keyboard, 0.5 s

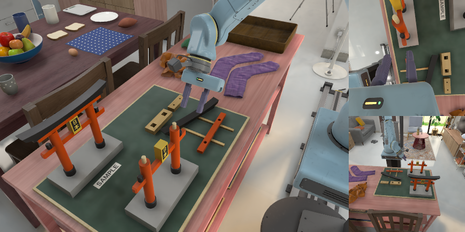R 20 427 535, -31 80 -51, -86 0 51, 35. Base. Camera 660, -2 66 75, 100 3 0

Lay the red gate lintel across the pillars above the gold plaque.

> d54 f74 w77 k2 q1 j2
